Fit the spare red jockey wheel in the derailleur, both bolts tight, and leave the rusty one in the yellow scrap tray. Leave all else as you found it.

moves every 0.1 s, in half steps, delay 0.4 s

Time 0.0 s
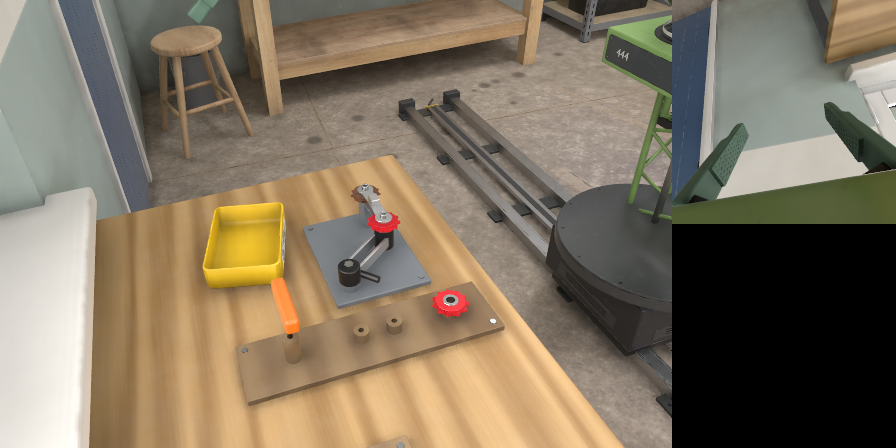C537 R438568482429568483525502403104e573455515

hold
B500500505
B500500517
B500500534
B500500549
B500500560
B500500567
B500500569
B500500565
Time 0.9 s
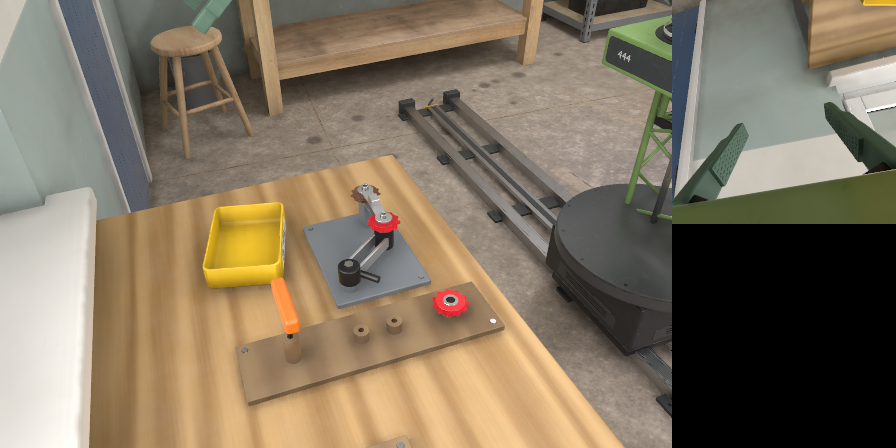C537 R443568464430568478532502405104e575455509

B500500557
B500500545
B500500530
B500500513
hold
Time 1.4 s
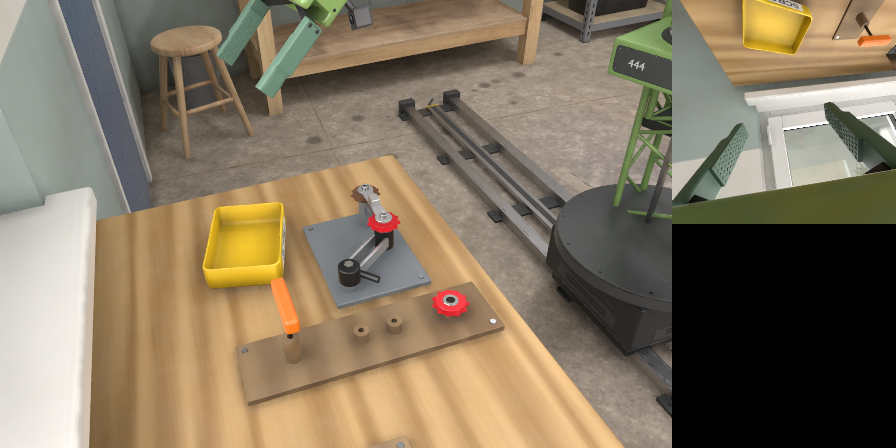C537 R471568406437568462554502416104e587455482

hold
R500506491504492497500 B500500501
R502516480507482495500
R500528466512470491500
R501534457517460489500
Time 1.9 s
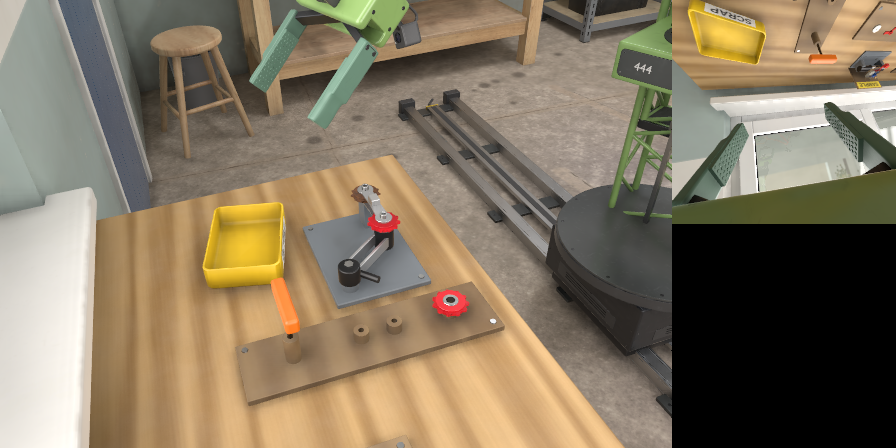C537 R482568390440568457560502420104e594455472

R502542446523450487500
R502548439528442486500
R499552440533440486500
R500552443534440489500
R500550445535442490500
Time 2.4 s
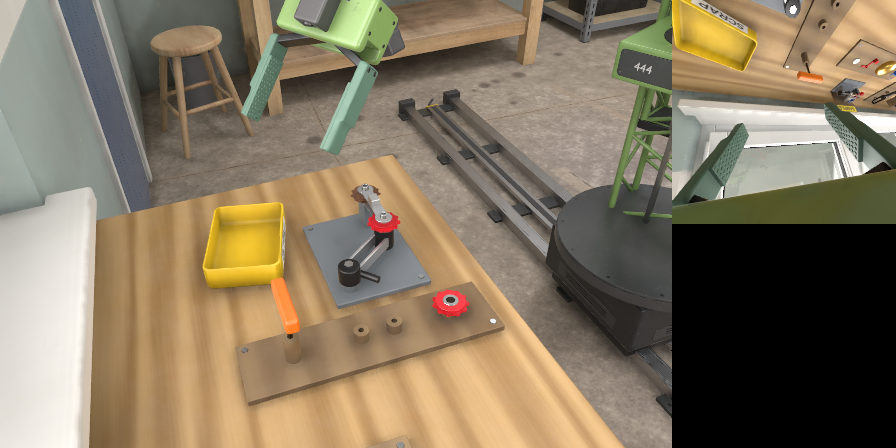C537 R483576380461578452582506443104e586463468

R497550451539446492500
R496550454541450495500
R495546456540454497500
R493540462536464497500
R494530469530474500500
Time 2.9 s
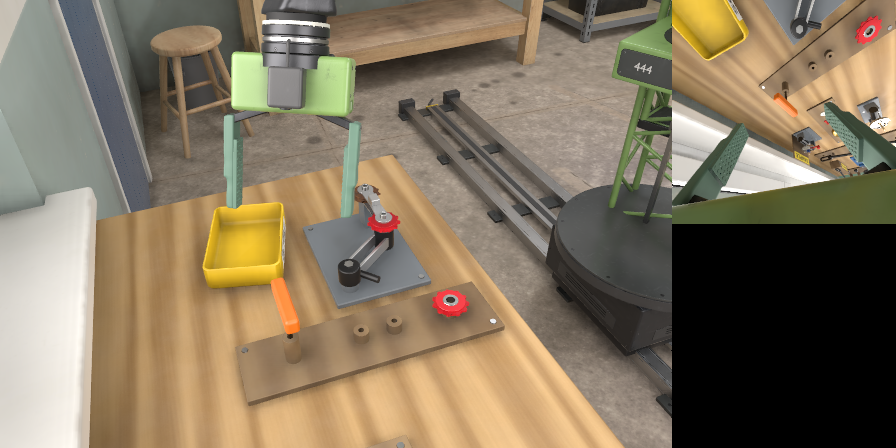C537 R482589365493595469600506497104e571487451

R495518479520484502500
R498510487511492501500
R497506496504496500500
hold
hold
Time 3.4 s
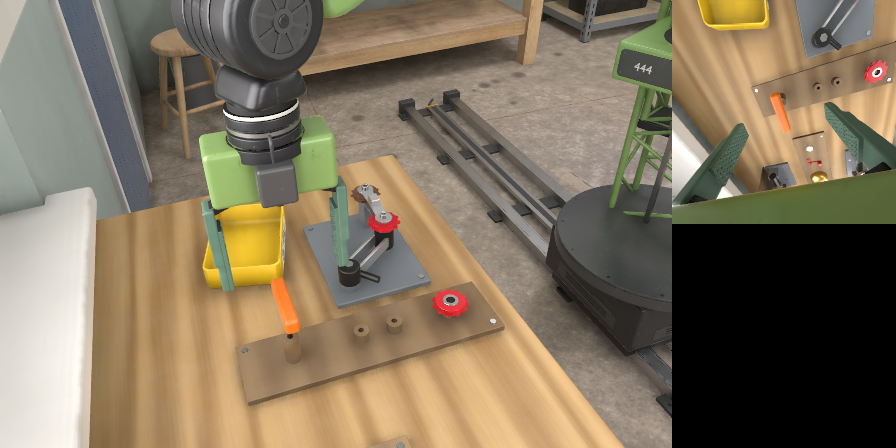C537 R481598356500600498596501529104e565513433

hold
hold
hold
hold
hold
hold
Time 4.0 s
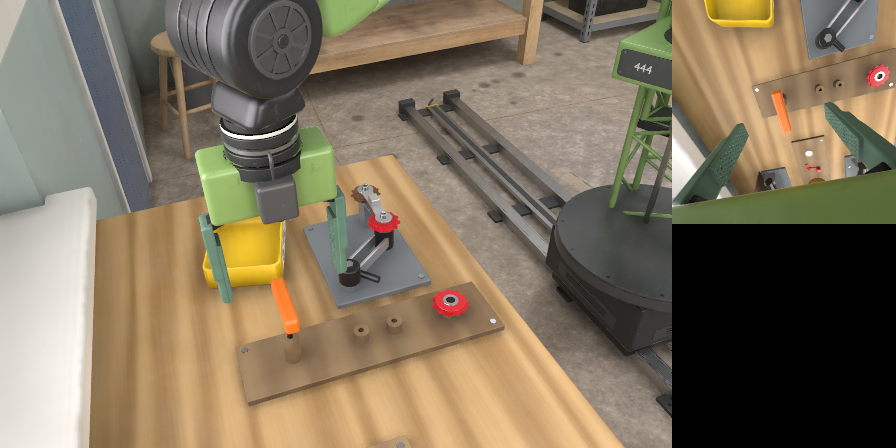C537 R481599355500600500595500530104e565515432

R500510500500500500460
R500524500500500500460
R498538499501500498460
R498546499500500500460
R497550496500500500460
R499548497500500500466
R498554499
R500548500
R498538499
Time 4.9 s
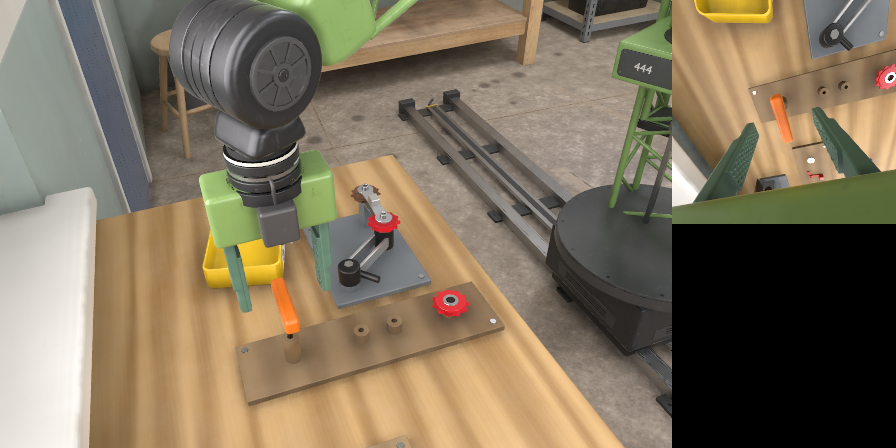C537 R480608355500600500595500530057e564519431

R498528499
R500516500
R500506500
hold
R500500500500500500470
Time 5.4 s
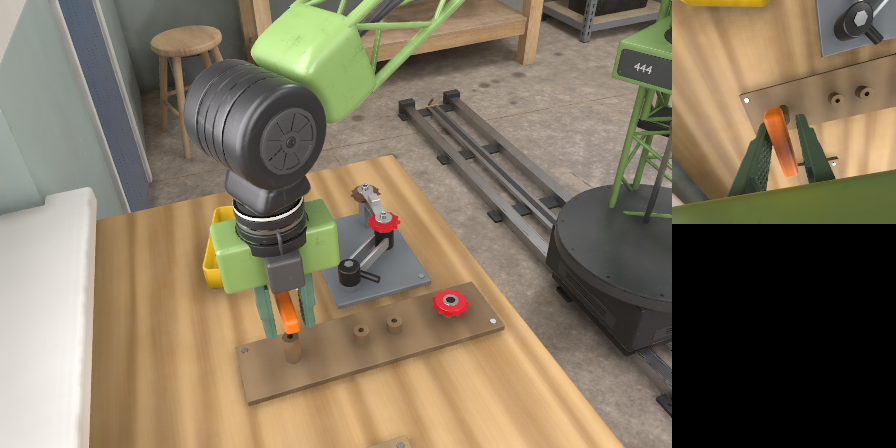C537 R480619355500600500595500530030e562524429

hold
hold
hold
hold
hold
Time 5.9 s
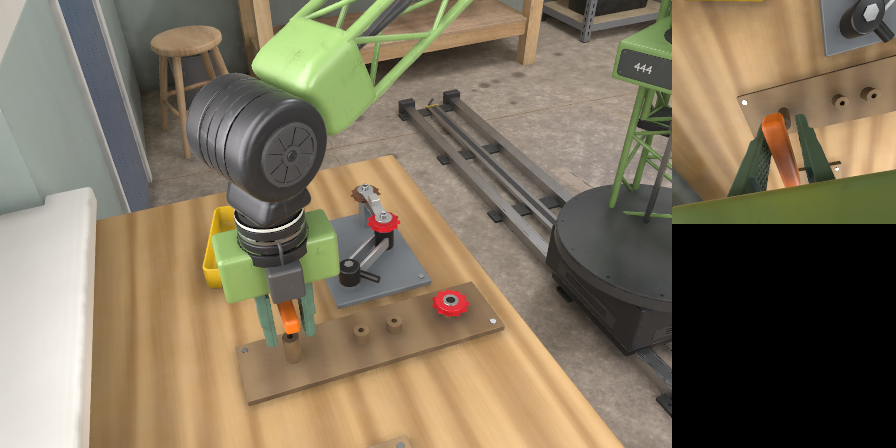C537 R480622355500600500595500530027e562525429

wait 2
R500482500
R500464500
R500446500
R500438500
R503430504
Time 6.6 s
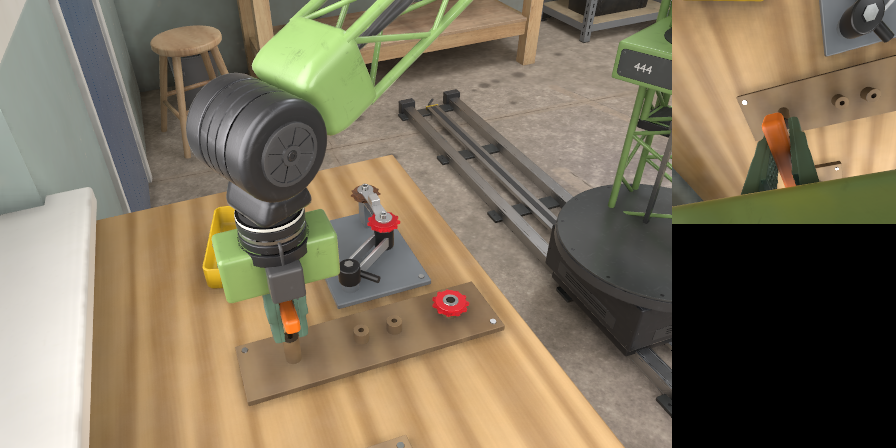C537 R480620355500600500595500530014e562524429

R507432513
R523454540
R543476567
R556488585
R559498592
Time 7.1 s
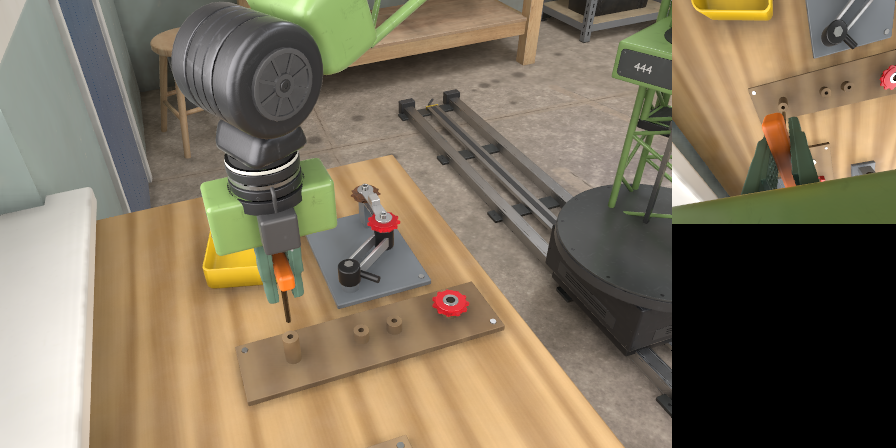C537 R480605355500600500595500530014e564519431

R562500596
R562500596
R557500591
R552500584
R544500565
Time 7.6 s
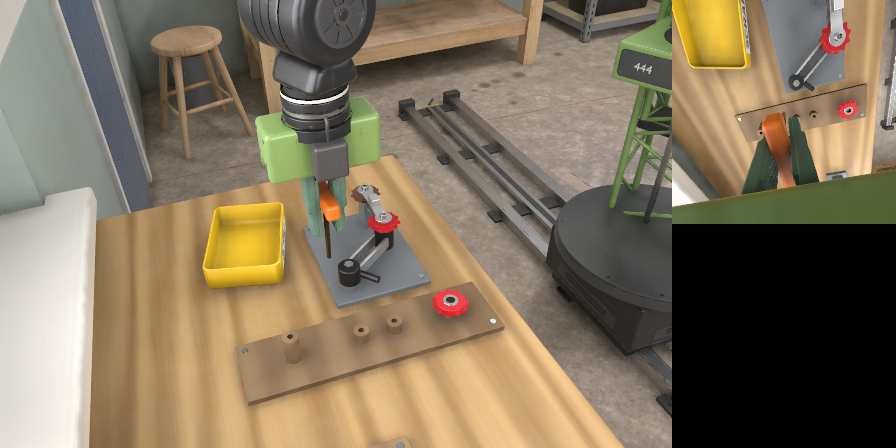C537 R495601378500600500595500530014e574488446

R530500544
R514502524
R504500509
hold
hold
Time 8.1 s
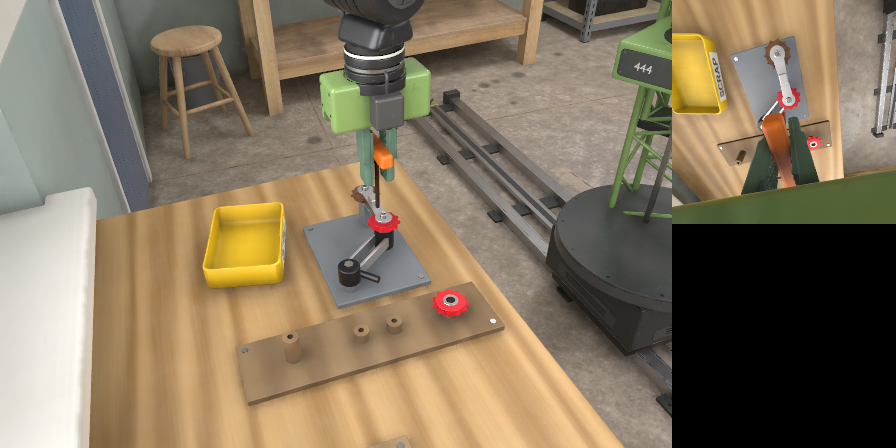C537 R507601398500600500595500530014e582472458

hold
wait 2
R500508500
R500516500
R498520499500502500500
R500516500
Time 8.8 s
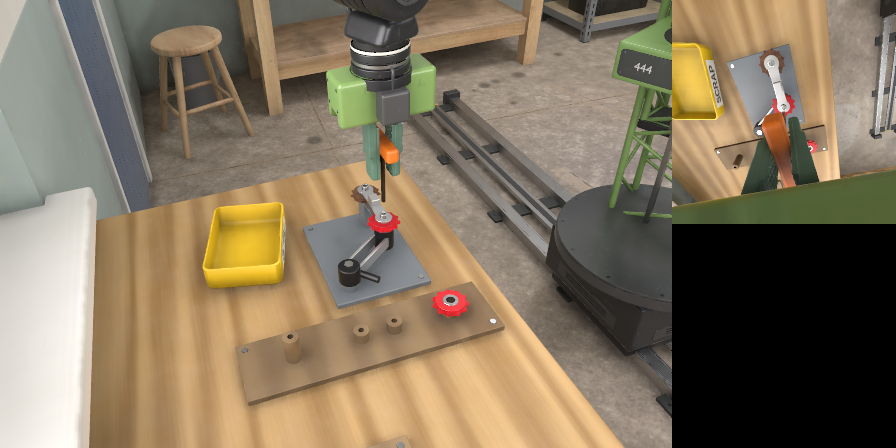C537 R508601399500600500595500530014e582472458

R500514500
R500510500
R500510500
R500508500
R500506500
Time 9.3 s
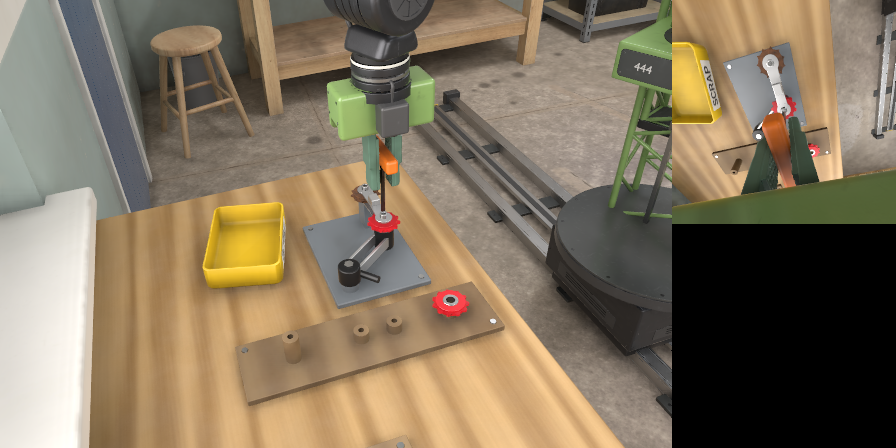C537 R508605399500600500596500530014e581473457

hold
R500502500
hold
R500502500500496500500
R500502500500472500500
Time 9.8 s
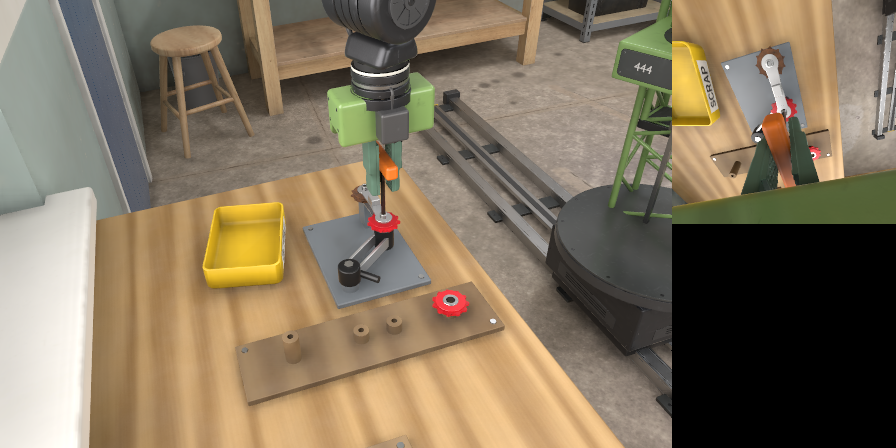C537 R508607399500600500596500530014e580474457

R500502500500446500500
R500502500500430500500
R500502500500420500500
R500502500500416500500
R500502500500416500500
R500502500500416500500
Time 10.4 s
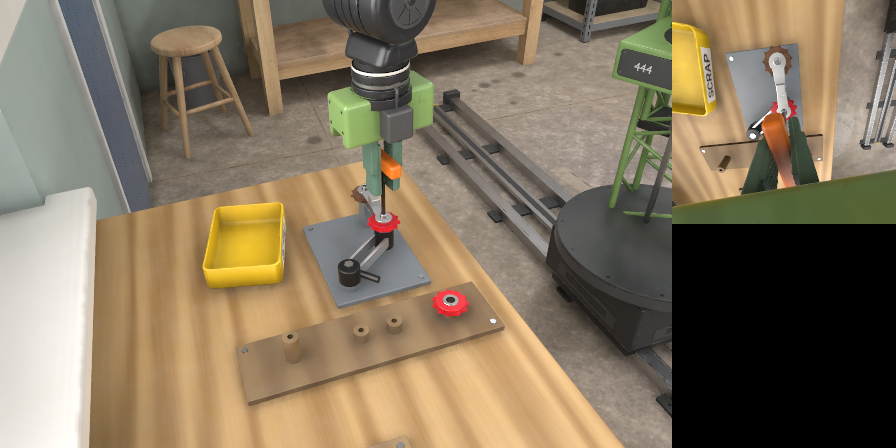C537 R508607399500600500584500554014e580474457

R498502499500416500500
R498502499500416500500
R498502499500416500500
R498502499500416500500
R498502499500418500500
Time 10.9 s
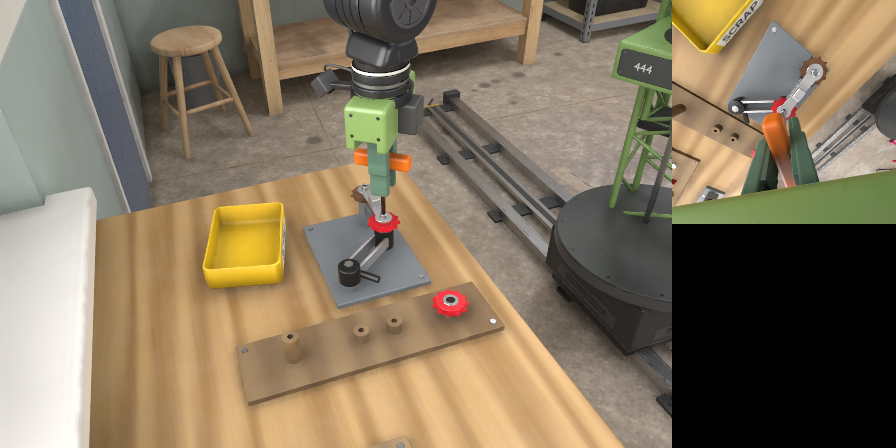C537 R508607399500600500530500595014e580474457

R498502499500418500500
R498502499499416502500
R498502499499416502500
R498502499500416500500
R498502499500416500500
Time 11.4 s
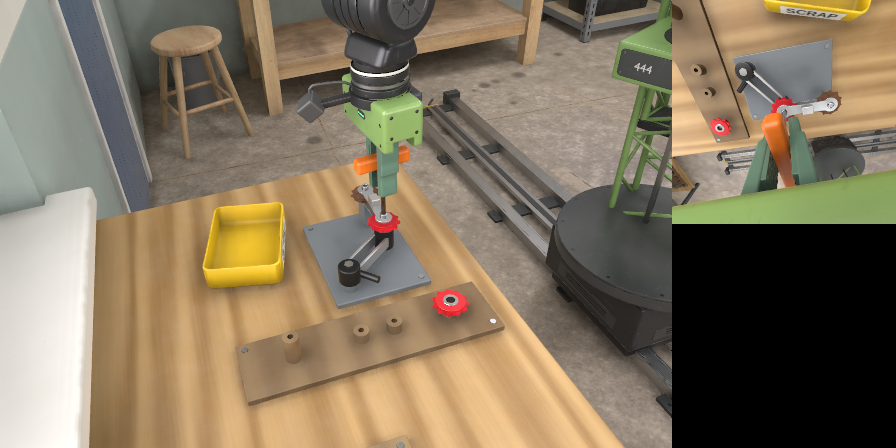C537 R508607399501600501448500585014e580474456

R498502499500416500500
R500502500500416500500
R498502499500418500500
R498502499498418499500
R498502499498418499500
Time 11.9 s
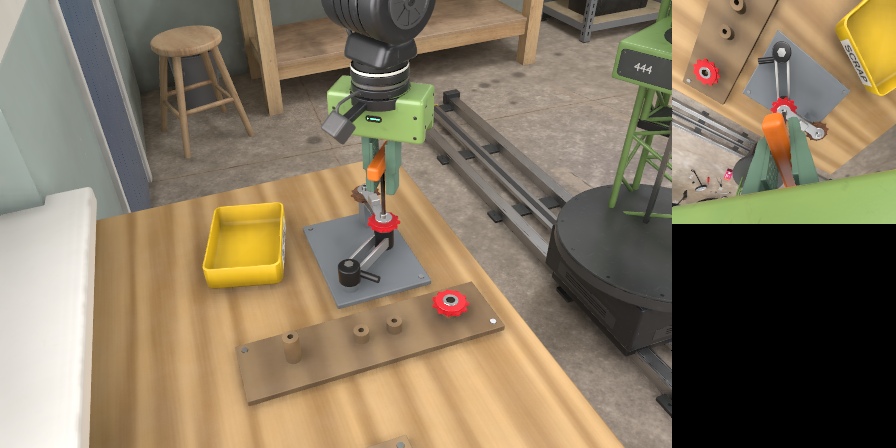C537 R508607399500600501403500523014e580474456

R500502500500420500500
R500502500499426502500
R500502500500440500500
R500502500500466500500
hold
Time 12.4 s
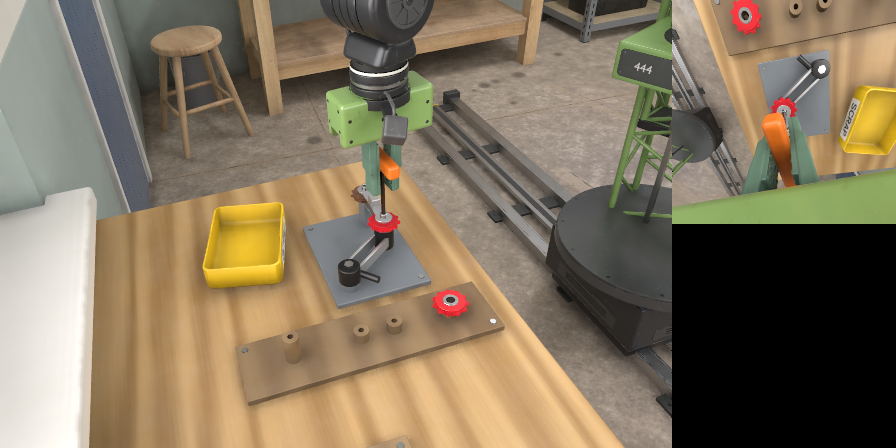C537 R508607399501600500414501449014e580474456

hold
R498502499500508500500
R498500499500516500500
R500490500500512500500
R500480500500506500500
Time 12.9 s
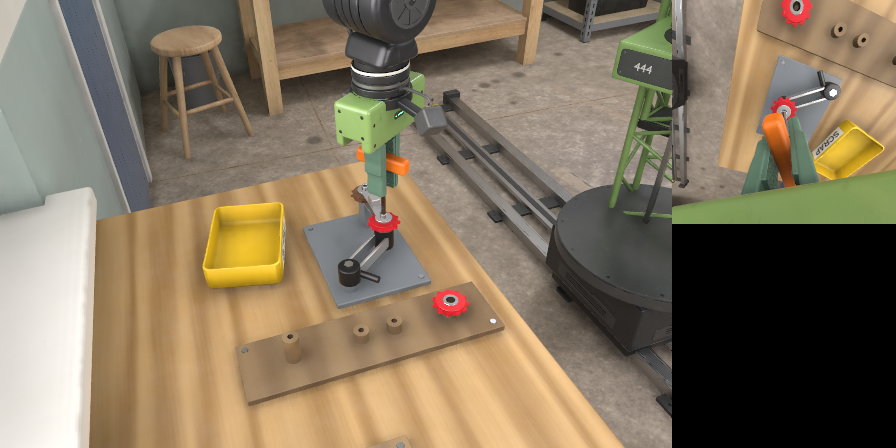C537 R508607399500600500438500422014e580474457

R498474504499512502500
R496478507500526500500
R497486510500548500500
R496494511500566500500
R495498513500574500500
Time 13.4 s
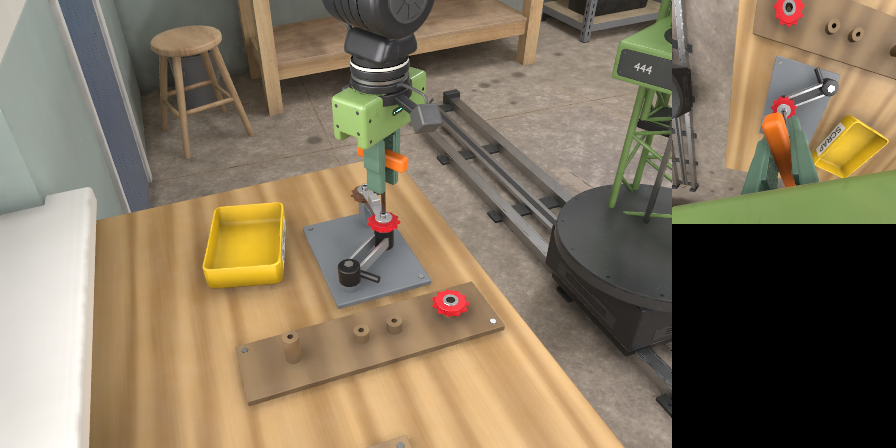C537 R508604399500600500432501426014e581473457

R497498514500578500500
R498500512500578500500
R497500514502576501500
R495502513502576501500
R495500513500578500500
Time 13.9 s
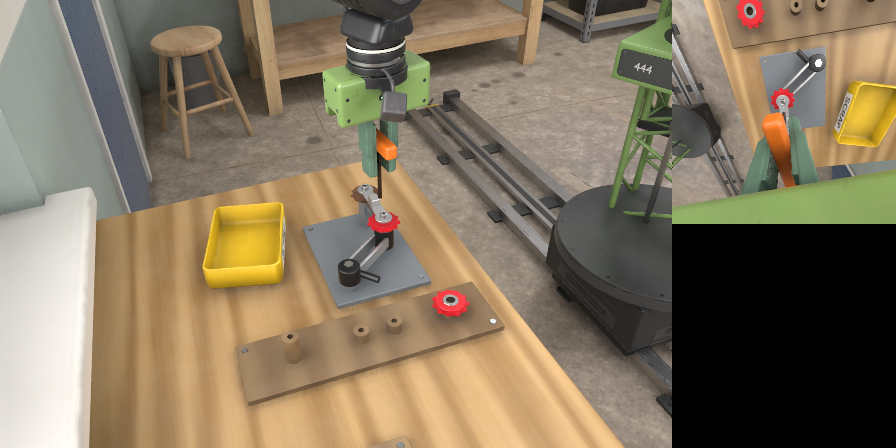C537 R507601402500600500406500466014e581471460

R496500516500578500500
R496500516500576500500
R495500513500576500500
R495500513500578500500
R497500514500578500500
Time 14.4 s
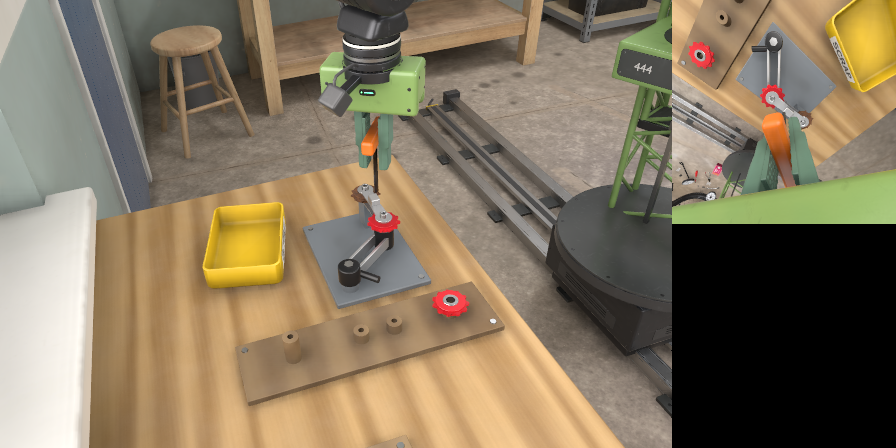C537 R506601406500600501410500544014e580470462

R497498514500576500500
R497500514500576500500
R497500514500578500500
R496500516502578501500
R494500515502576501500
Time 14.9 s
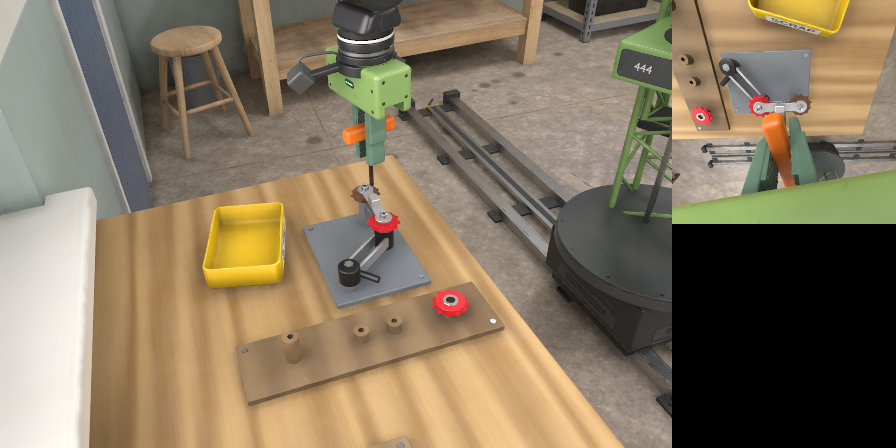C537 R504601410500600500462500593014e580469464

R495500513500576500500
R495500513499578502500
R497500510499578502500
R499500506500576500500
R498498504500574500500
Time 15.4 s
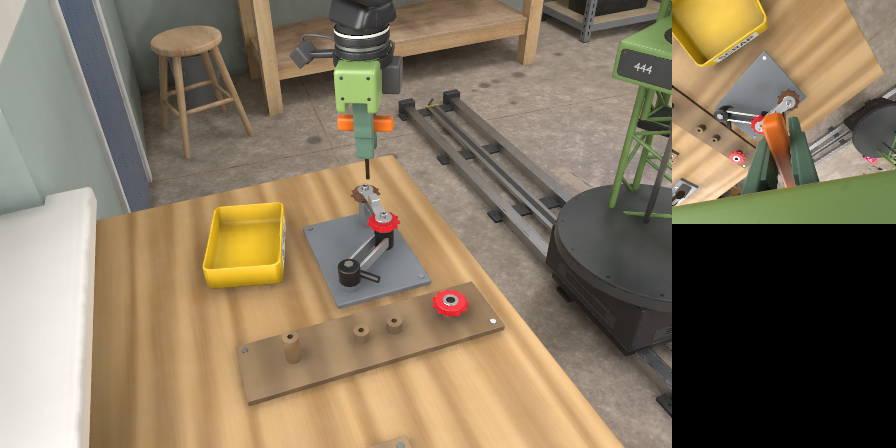C537 R503601413500600501526499596014e579469466

R499498502500568500500
R500500500500552500500
R501500498500532500500
R501500498500516500500
hold
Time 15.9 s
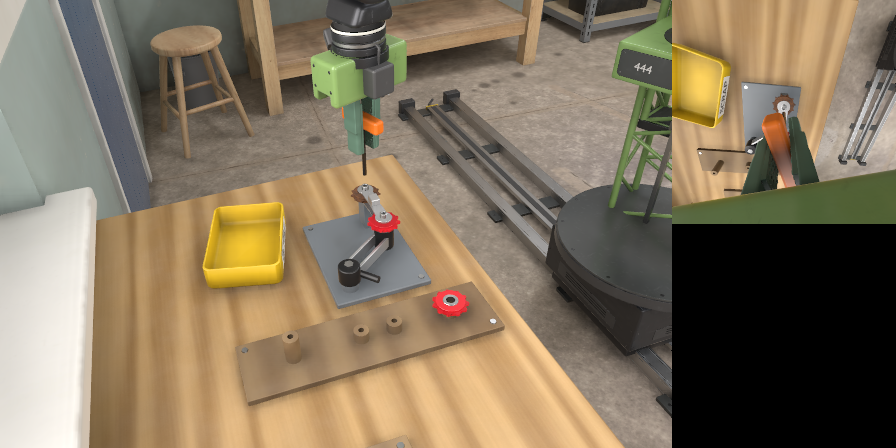C537 R502601416500600500587500550014e579468468

hold
R500508500500500500500
R500516500500502500500
R500518500
R502516501500502500500
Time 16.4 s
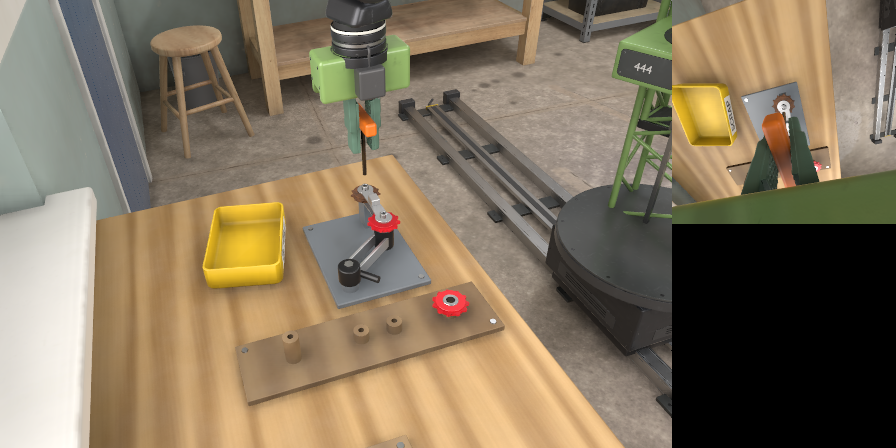C537 R503601416500600500595500530014e579468467

R502514501
R500512500
R500508500
R500506500
R500506500
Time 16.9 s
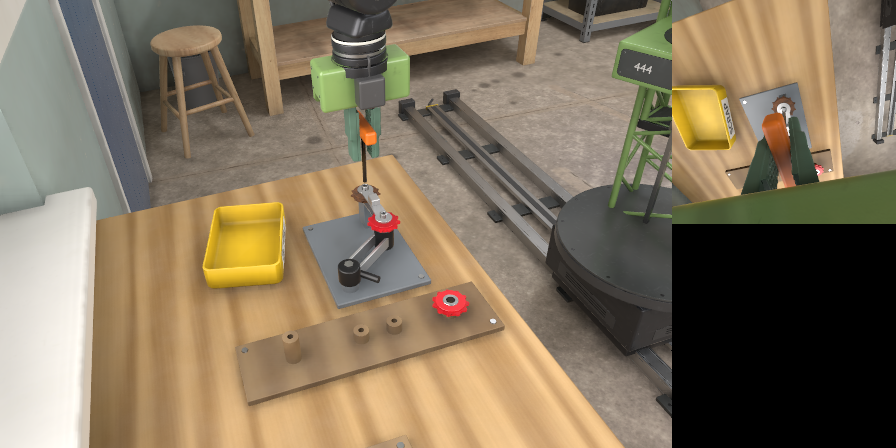C537 R503605416500600500596500529014e578470467

R500502500
hold
hold
R500502500500474500500
R500502500500446500500
R500502500500430500500
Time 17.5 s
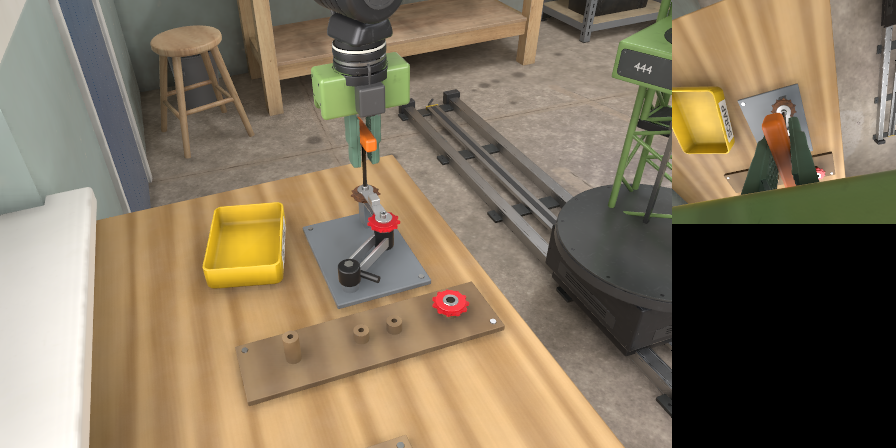C537 R503607416500600500596500528014e577471466

R500502500500424500500
R500502500500420500500
R500502500500420500500
R500502500500420500500
R500502500500418500500
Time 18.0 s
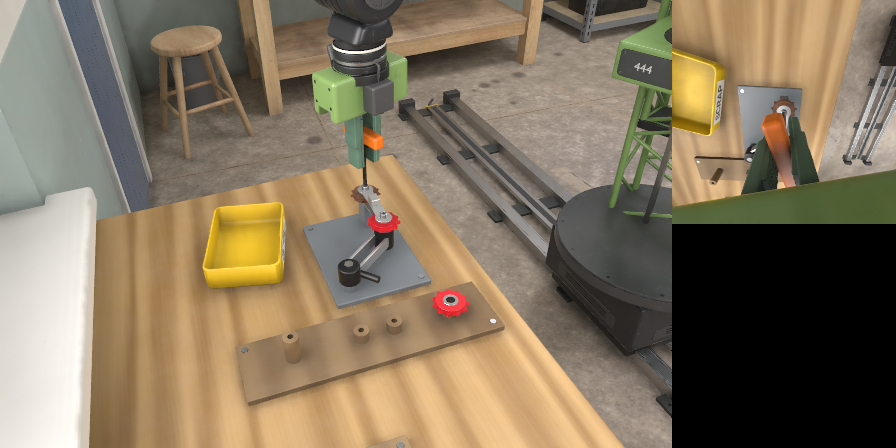C537 R503607416500600500577500564014e577471466

R500502500500418500500
R498502499501420498500
R498502499501420498500
R498502499500418500500
R500502500499418502500
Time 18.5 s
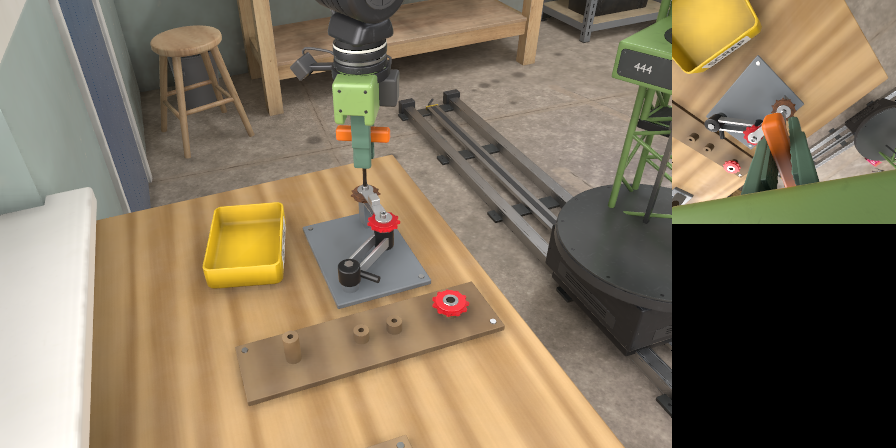C537 R503607416500600500505500600014e577470466

R498502499500420500500
R498502499500420500500
R498502499500418500500
R501502498500418500500
R499502497500418500500
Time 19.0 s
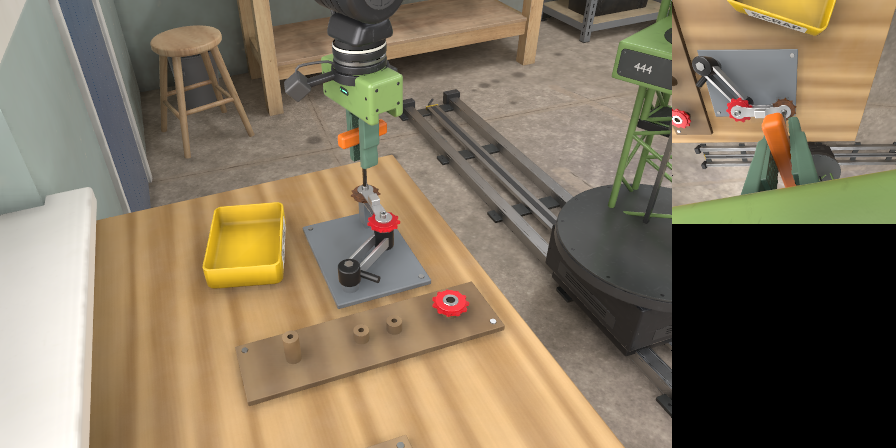C537 R503607416500600501435500576014e577471466

R499502497498416499500
R498502499498416499500
R500502500500418500500
R501502498500420500500
R501502498500420500500
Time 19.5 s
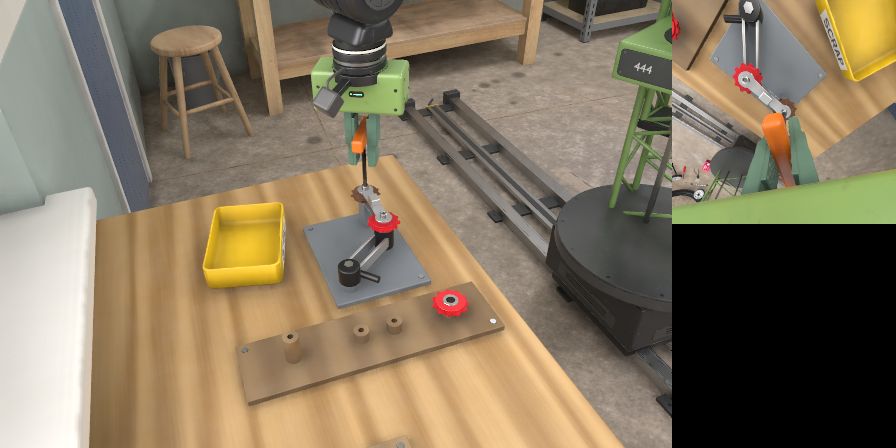C537 R502607416500600501400500509014e577471466

R501502498498420499500
R500502500498420499500
R500502500500420500500
R501502498500420500500
R501502498500420500500
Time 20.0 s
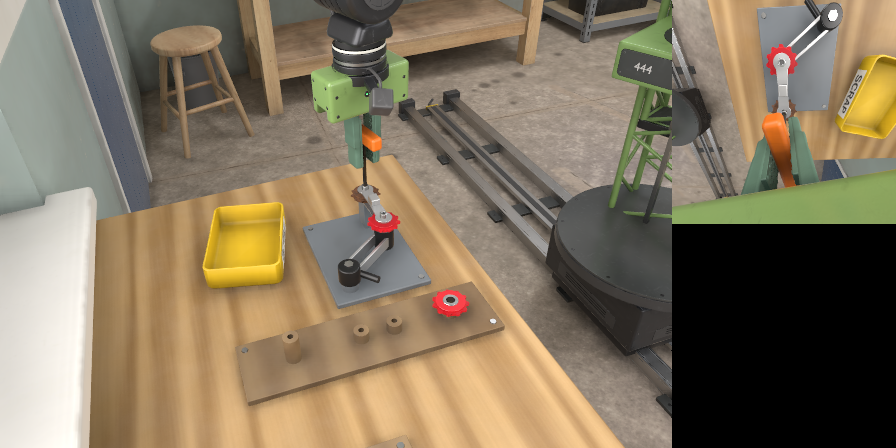C537 R503607416500600501422501438014e577471466

R501502498498420499500
R500502500498420499500
R500502500498426499500
R501502498500432500500
R501502498500452500500
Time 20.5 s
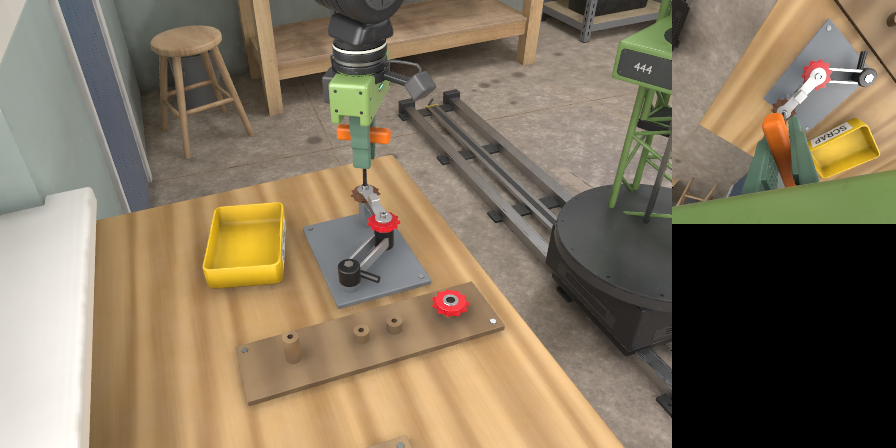C537 R503607416500600501486501401014e577471466

hold
R498502499498496499500
hold
hold
R501502498499506502500
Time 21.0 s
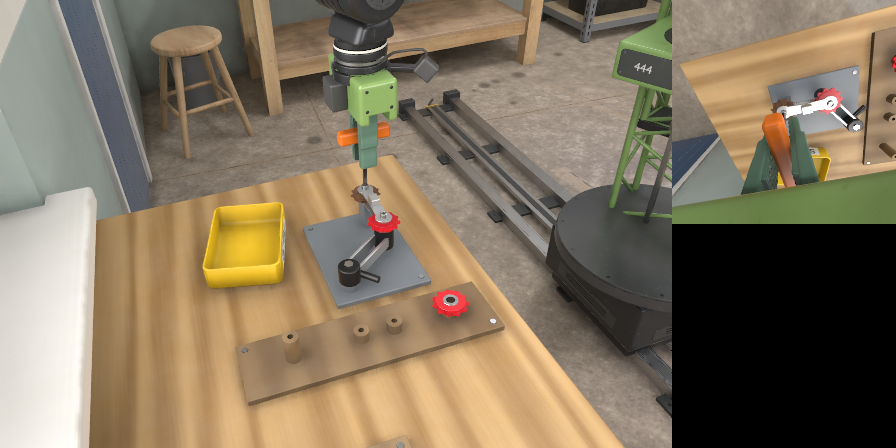C537 R503607416500600501535501406014e577471466

R501500498499514502500
R501494498500514500500
R498484499
R497474496500508500500
R498472492499516502500
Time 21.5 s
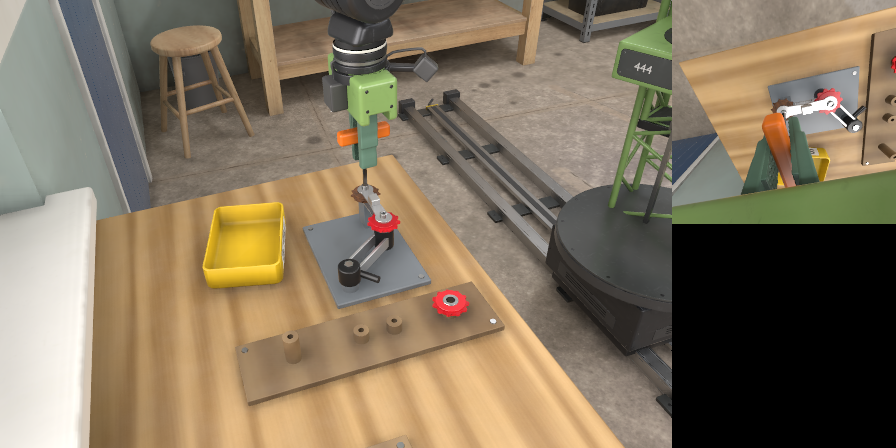C537 R503607416500600501533501406014e577471466

R494480483500536500500
R489490474500560500500
R488500468500574500500
R487502465500578500500
R485502465500578500500
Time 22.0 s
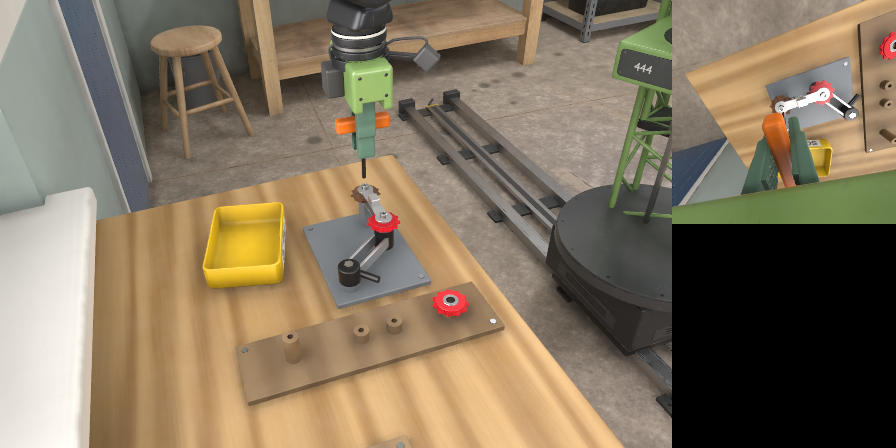C537 R502601414500600500520500402014e579469467

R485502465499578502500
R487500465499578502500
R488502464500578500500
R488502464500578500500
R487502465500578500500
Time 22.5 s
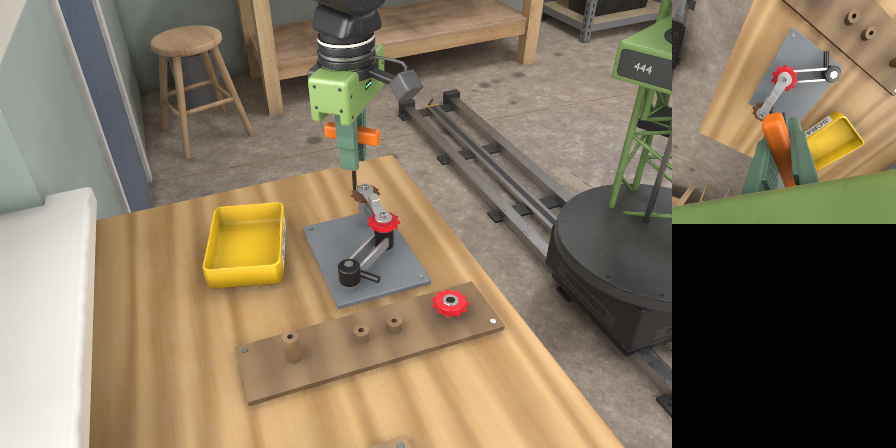C537 R499601405500600501452501412014e577473462

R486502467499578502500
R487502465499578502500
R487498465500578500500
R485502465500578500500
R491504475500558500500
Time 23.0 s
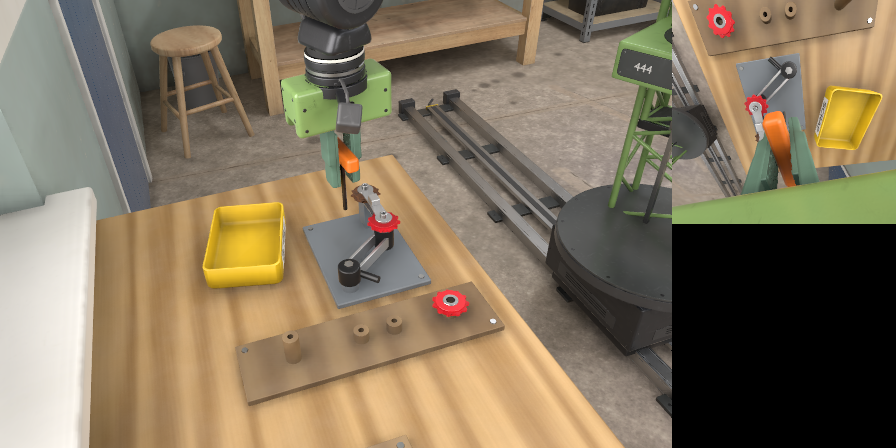C537 R495602395500600501403500474014e574480455

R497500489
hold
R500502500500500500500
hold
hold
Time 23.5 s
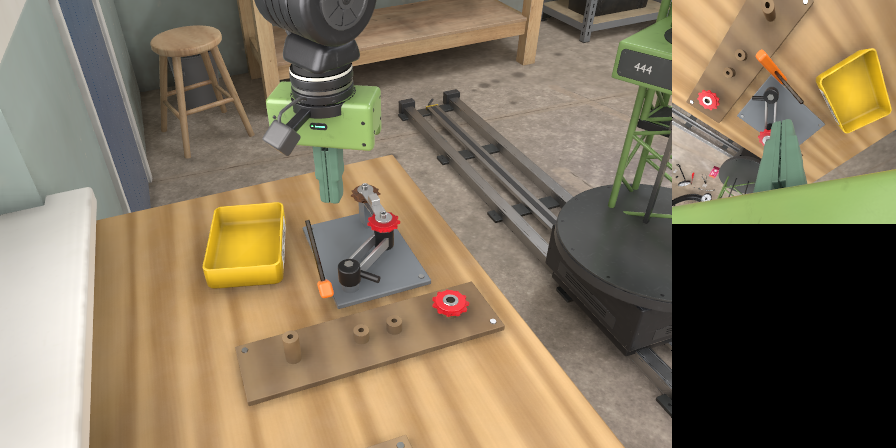C537 R492602388500600501404500528000e573485451

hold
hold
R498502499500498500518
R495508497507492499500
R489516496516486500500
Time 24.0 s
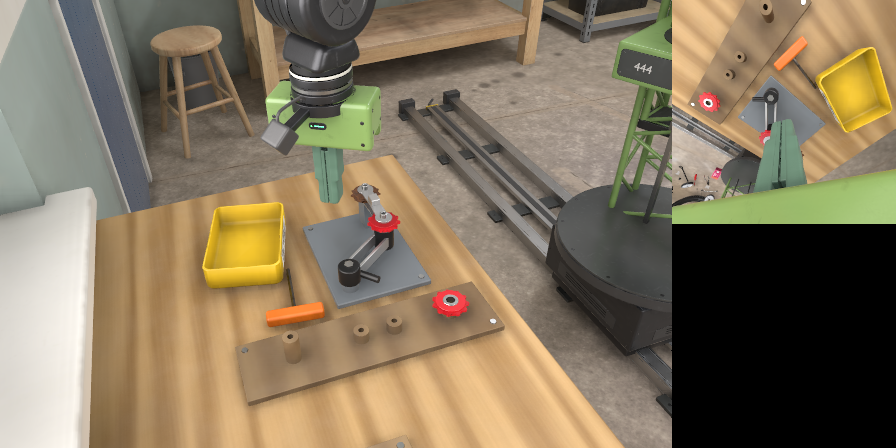C537 R492602388500600501404500528000e573485451

R477530492526474498500
R469538490538466498500
R464546487545464497500
R462546486548464499500
R461542488550468500500
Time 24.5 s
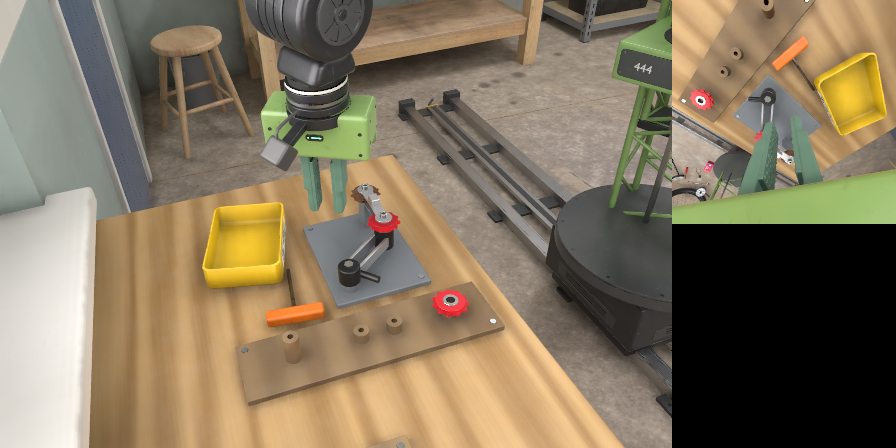C537 R491604387500600509402498520018e572489448

R467538486545474502500
R473530492536482501500
R482516495524490502500
R490512497512496502500
R496512500
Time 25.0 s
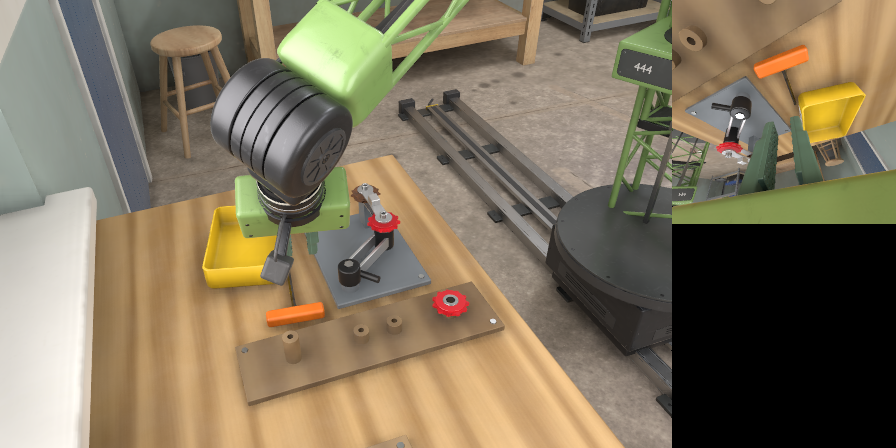C537 R480616383492586550401499486018e564524427

R500522500
R500532500
R500532500
R500526500
R500516500
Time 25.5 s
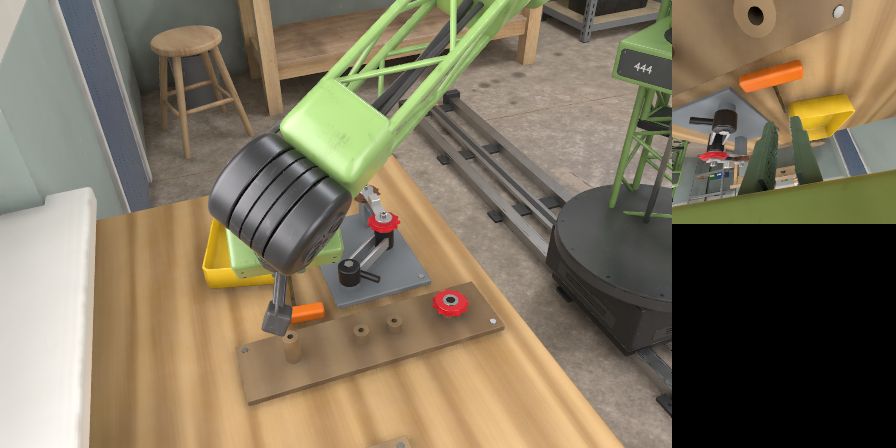C537 R477621383489580559402500482018e563535422

hold
hold
hold
hold
hold
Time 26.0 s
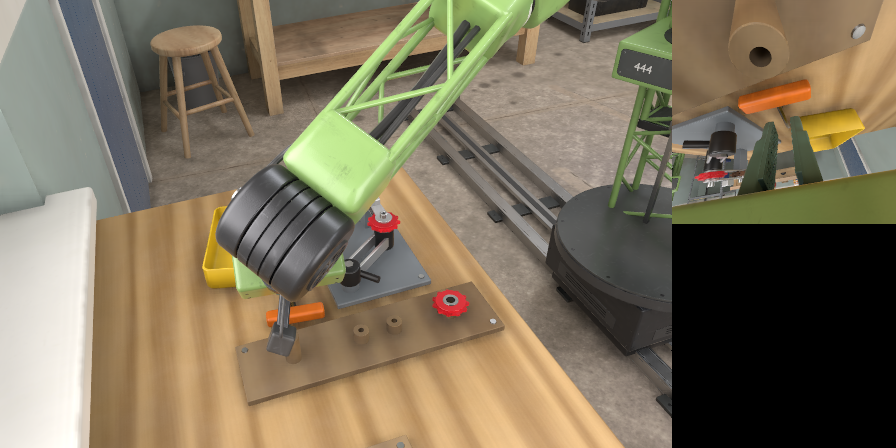C537 R477627383489580559402500482018e563538421

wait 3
R500504500500500500497
R501510498
R501512498
R500510500
R499510502
R500512500
R500510500
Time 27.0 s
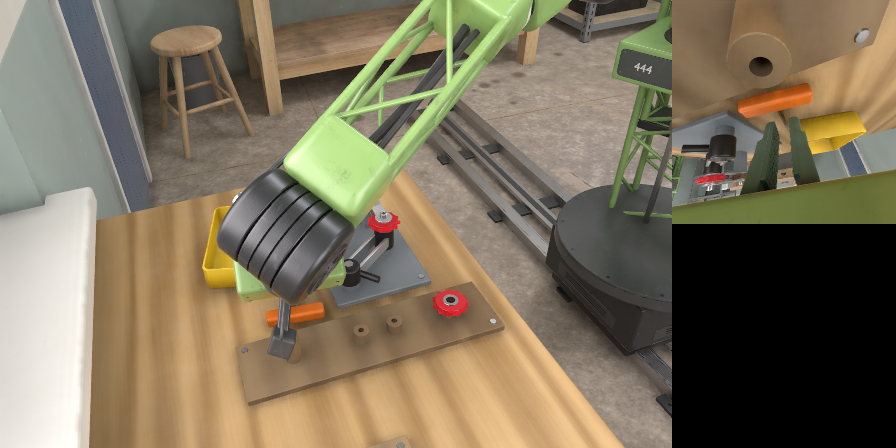C537 R478628382489580559402500482015e562539421

R500508500
hold
R500502500500500500485
hold
hold
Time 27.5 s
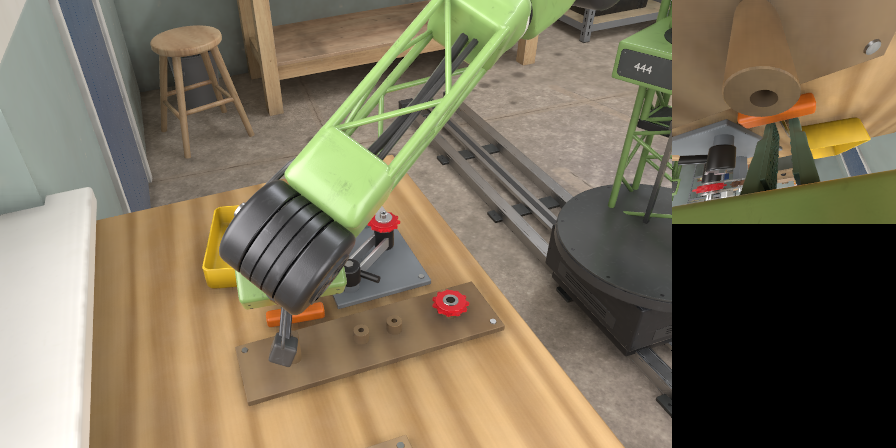C537 R477631383489580559402500482015e562540421

hold
hold
hold
R501494498
R503488499
